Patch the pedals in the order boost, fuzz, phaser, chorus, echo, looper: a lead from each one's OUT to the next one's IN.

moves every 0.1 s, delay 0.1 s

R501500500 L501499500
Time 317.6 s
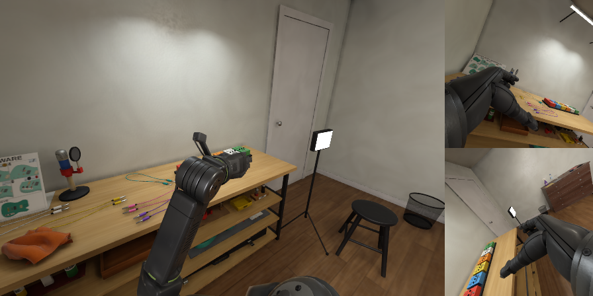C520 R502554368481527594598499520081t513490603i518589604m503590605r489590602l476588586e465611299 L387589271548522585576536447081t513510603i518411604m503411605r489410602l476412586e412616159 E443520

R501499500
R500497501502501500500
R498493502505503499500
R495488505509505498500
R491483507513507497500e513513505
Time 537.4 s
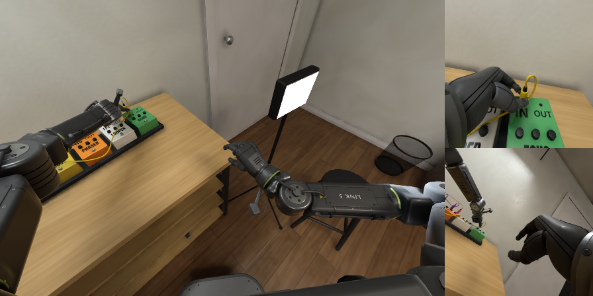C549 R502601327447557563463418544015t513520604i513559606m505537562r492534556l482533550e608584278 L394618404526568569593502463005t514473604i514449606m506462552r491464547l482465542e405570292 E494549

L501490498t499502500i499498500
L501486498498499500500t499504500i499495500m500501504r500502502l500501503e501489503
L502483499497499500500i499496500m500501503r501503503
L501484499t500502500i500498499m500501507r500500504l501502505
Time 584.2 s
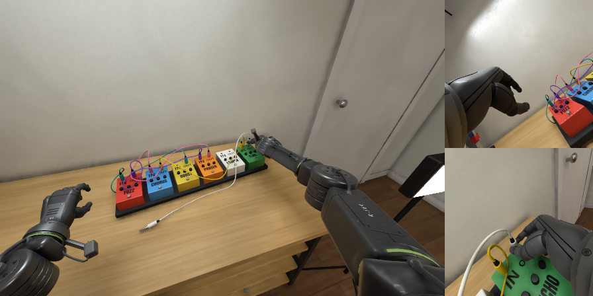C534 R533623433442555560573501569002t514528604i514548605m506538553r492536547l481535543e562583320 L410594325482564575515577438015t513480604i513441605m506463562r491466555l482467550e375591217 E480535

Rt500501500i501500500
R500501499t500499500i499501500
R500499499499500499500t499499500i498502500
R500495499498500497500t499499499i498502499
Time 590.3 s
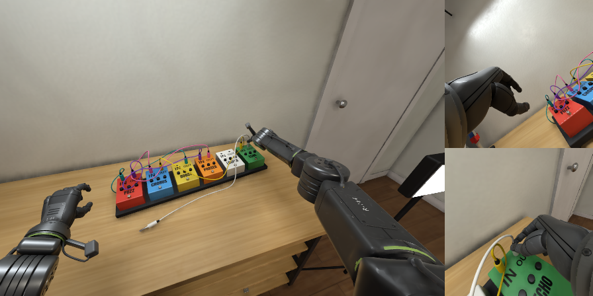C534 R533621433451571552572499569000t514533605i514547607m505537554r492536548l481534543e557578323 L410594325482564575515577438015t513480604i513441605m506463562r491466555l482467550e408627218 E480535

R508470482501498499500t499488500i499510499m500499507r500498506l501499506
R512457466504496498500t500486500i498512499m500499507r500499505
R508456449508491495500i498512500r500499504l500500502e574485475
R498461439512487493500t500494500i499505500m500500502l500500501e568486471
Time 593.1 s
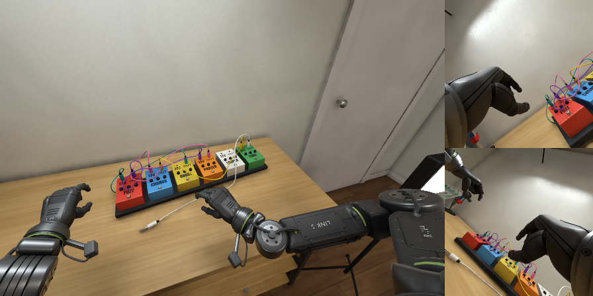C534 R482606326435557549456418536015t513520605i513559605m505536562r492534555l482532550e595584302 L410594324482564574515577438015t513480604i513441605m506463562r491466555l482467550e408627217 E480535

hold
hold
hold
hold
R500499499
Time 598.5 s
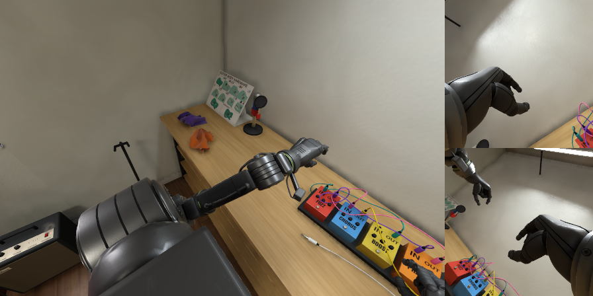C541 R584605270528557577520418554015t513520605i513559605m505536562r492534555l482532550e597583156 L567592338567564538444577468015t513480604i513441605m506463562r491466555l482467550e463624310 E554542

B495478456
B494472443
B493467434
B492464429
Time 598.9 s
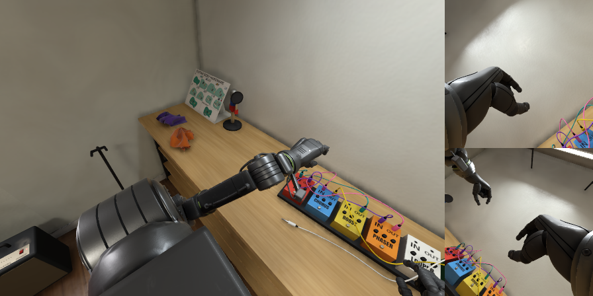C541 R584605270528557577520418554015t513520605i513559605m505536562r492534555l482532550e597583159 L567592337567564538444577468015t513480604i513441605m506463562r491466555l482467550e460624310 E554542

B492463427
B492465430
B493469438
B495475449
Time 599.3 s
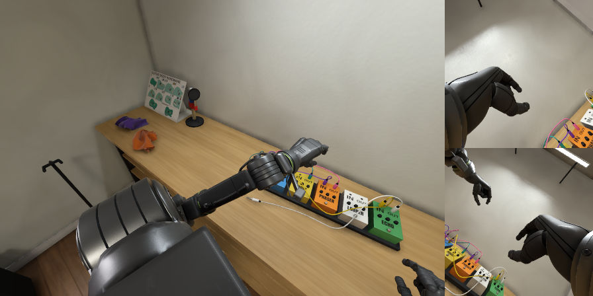C541 R584605270528557577520418554015t513520605i513559605m505536562r492534555l482532550e596583161 L567592338567564538444577469015t513480604i513441605m506463562r491466555l482467550e459624312 E554542

B496482463
B498490480
B500495490
B502494485
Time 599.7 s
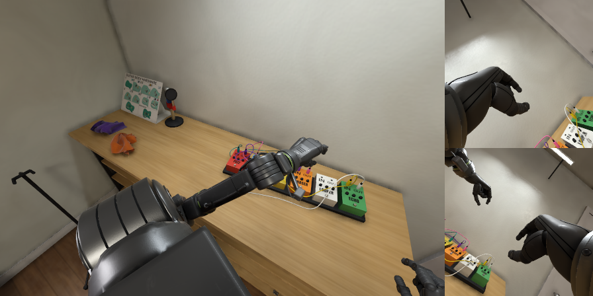C541 R584605271528557577520418553015t513520605i513559605m505536562r492534555l482532550e596583158 L567592338567564538444577469015t513480604i513441605m506463562r491466555l482467550e462624312 E554542

B504486470
B506478454
B507471442
B507467433
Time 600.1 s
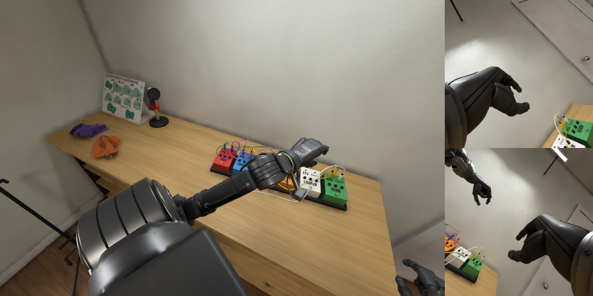C541 R585604270529558577520418554015t513520605i513559605m505536562r492534555l482532550e598583158 L568592337567564537444577468015t513480604i513441605m506463562r491466555l482467550e461624309 E554542

B508464428
R497499500500500499500 B508464427
B508466431
R498499500 B507471438
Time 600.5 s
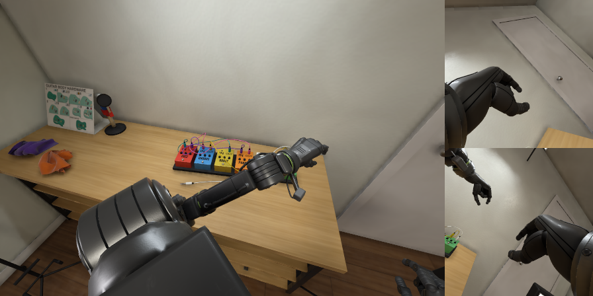C541 R584605270529557577520418554015t513520605i513559605m505536562r492534555l482532550e596583160 L567592338567564538444577468015t513480604i513441605m506463562r491466555l482467550e459624311 E554542

B505476449
B504483463
B502490480
hold
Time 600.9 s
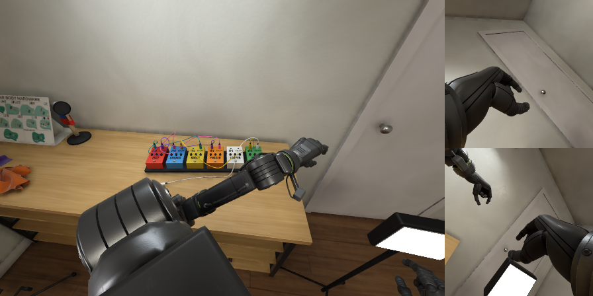C541 R584605271529557577520418553015t513520605i513559605m505536562r492534555l482532550e595583159 L567592338566564538444577469015t513480604i513441605m506463562r491466555l482467550e460624312 E554542

hold
hold
hold
hold
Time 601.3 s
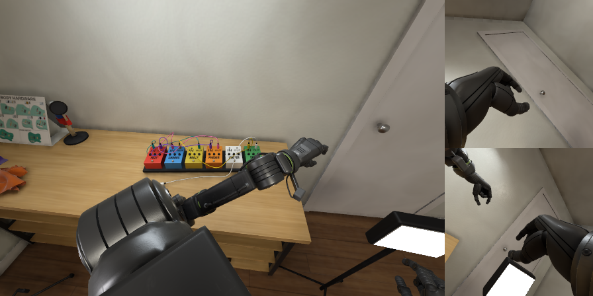C541 R584604270529557577520418554015t513520605i513559605m505536562r492534555l482532550e597583156 L567592338567564538444577468015t513480604i513441605m506463562r491466555l482467550e463624310 E554542

hold
hold
hold
hold
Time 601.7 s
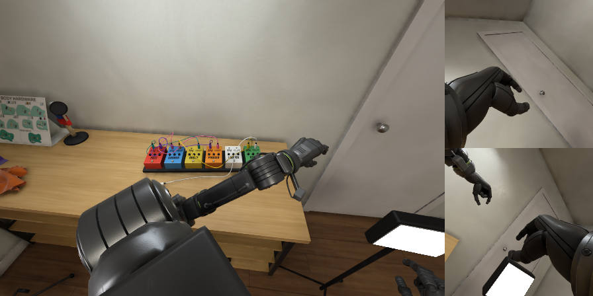C541 R584605270529557577520418554015t513520605i513559605m505536562r492534555l482532550e596583157 L567592338567564538444577469015t513480604i513441605m506463562r491466555l482467550e463624311 E554542

L489505510499498501500
L478510521499496503500
L468515534497491506500
L461518543496487509500
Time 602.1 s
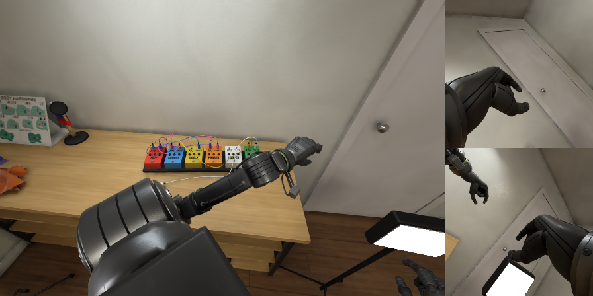C541 R584605270529557577520418554015t513520605i513559605m505536562r492534555l482532550e596583156 L563594342564566539443575466015t513480604i513442605m506463562r491466555l482467550e460624311 E554542

L457520547495484511500
L453520547495483513500
L449519543495483513500
L446519540495483513500
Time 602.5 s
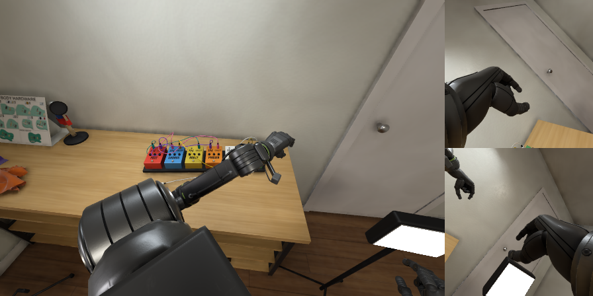C541 R584605270529557577520418554015t513520605i513559605m505536562r492534555l482532550e596583156 L549601357549575545442566453015t513480604i513442605m506463562r491466555l482467550e451621312 E554542

L443518535495483512500
L440518532495483512500e469488496
L438518527495484512500
L436518524495484512500
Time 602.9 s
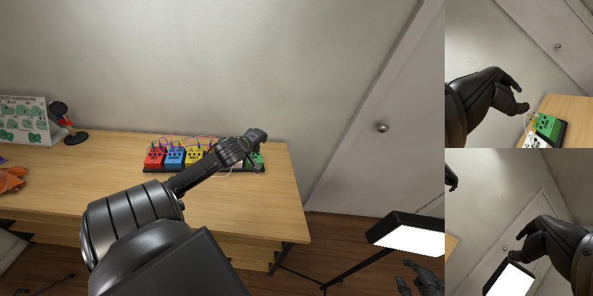C541 R584605270529557577520418554015t513520605i513559605m505536562r492534555l482532550e597583156 L530607369530583547444555438015t513480604i513442605m506463562r491466555l482467550e441617312 E554542

L435518519495484512500
L434518515495484512500
L433518510495484512500
L432518506495483512500
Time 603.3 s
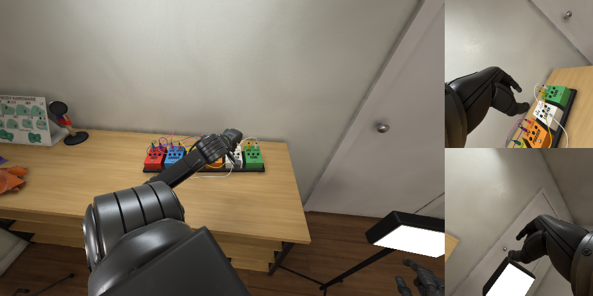C541 R584605270529557577520418554015t513520605i513559605m505536562r492534555l482532550e597583156 L508614376510588546449544426015t513480604i513442605m506463562r491466555l482467550e431614308 E554542

L432519502495483512500
L432519498495483513500e478494474
L433520493495483513500e479494472
L433520490494482513500e481494472
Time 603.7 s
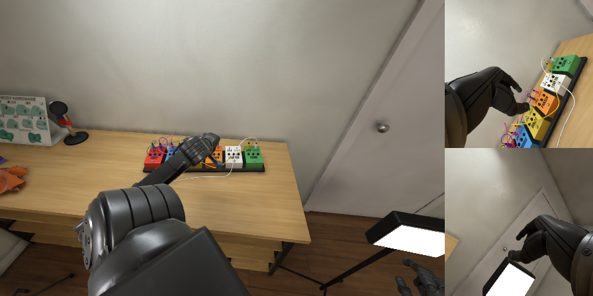C541 R585605270529557577520418554015t513520605i513559605m505536562r492534555l482532550e597583156 L486620377491591541458533415015t513480604i513442605m506463562r491466555l482467550e423612299 E554542

L433521490494482513500
L433522491494481514500
L434524497494481515500
L435526503494481515500
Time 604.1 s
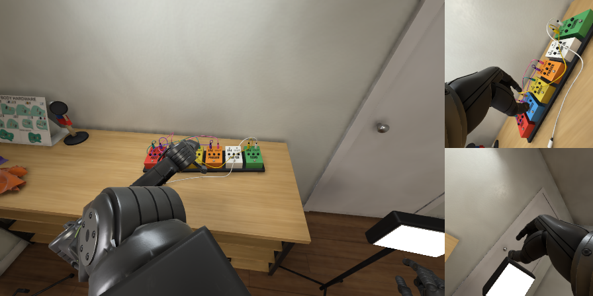C541 R585605271529557577520418554015t513520605i513559605m505536562r492534555l482532550e597583156 L463627375470590531472523407015t513480604i513442605m506463562r491466555l482467550e417610290 E554542

L437530510494481514500e496497499
L439534515494481514500e499498505
L442539517494481514500e503500511
L446543517494482514500
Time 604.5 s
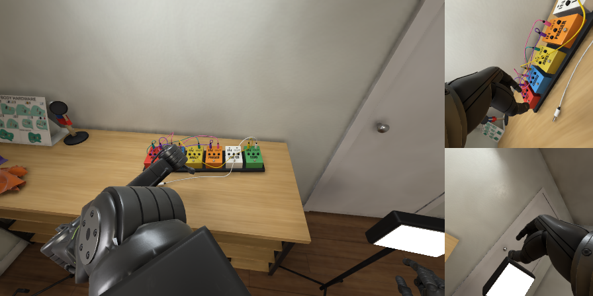C541 R585604271529557577520418554015t513520605i513559605m505536562r492534555l482532550e597583156 L440638379449585514493512401015t513480604i513442605m506463562r491466555l482467550e416609289 E554542

L450548516494482514500
L454553515494482513500
L460558513495483513500
L465559511495485511500
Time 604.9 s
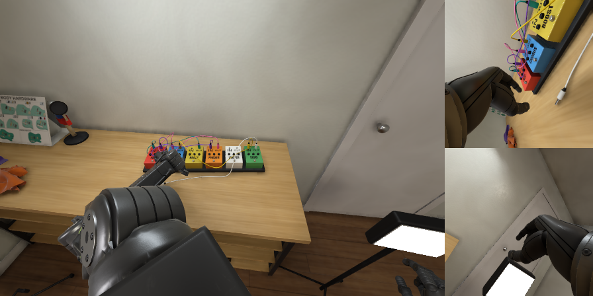C541 R585605270529557577520418554015t513520605i513559605m505536562r492534555l482532550e597583156 L424655384436577496512505401015t513480604i513442605m506463562r491466555l482467550e421612295 E554542

L473555508497489509500
L480548506498493506500
L486537503
L491526501
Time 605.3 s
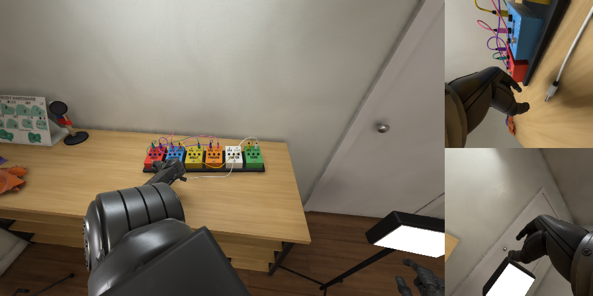C541 R585605270529557577520418554015t513520605i513559605m505536562r492534555l482532550e597583156 L416670386431571487522504402015t513480604i513442605m506463562r491466555l482467550e427615300 E554542

L495515500
L498508499
L499503499
hold
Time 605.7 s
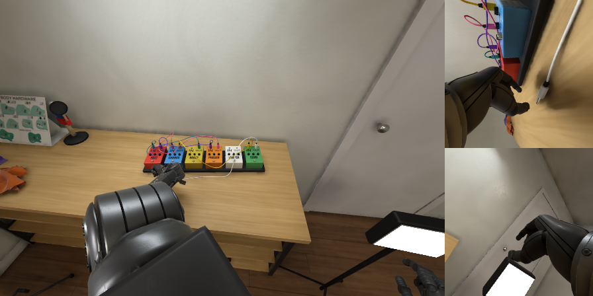C541 R585605270529557577520418554015t513520605i513559605m505536562r492534555l482532550e597583156 L415676387430571487522504403015t513480604i513442605m506463562r491466555l482467550e431616302 E554542

hold
hold
L509499497e500500501
L517499496
L521499495
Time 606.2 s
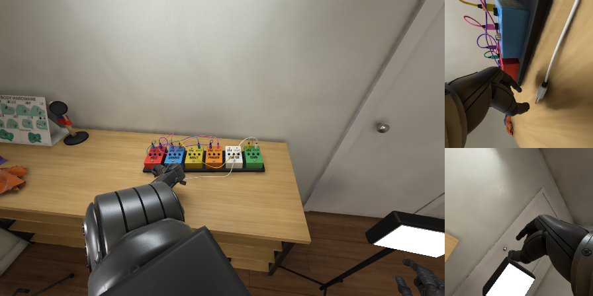C541 R585605271529557577520418554015t513520605i513559605m505536562r492534555l482532550e597583156 L416676386430571487522504403015t513480604i513442605m506463562r491466555l482467550e431616302 E554542

L518499496
L512499496
L507499497
hold
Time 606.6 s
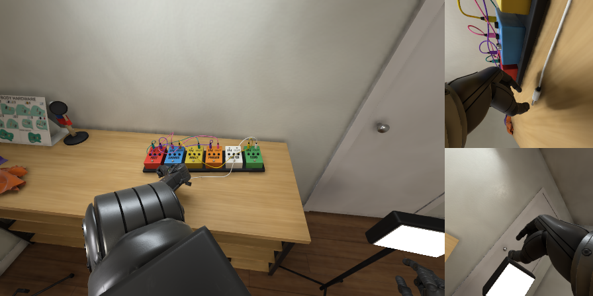C541 R585604270529557577520418554015t513520605i513559605m505536562r492534555l482532550e597583156 L422676385430571487522504403015t513480604i513442605m506463562r491466555l482467550e432617302 E554542

hold
L500499499500501500500
hold
hold
hold
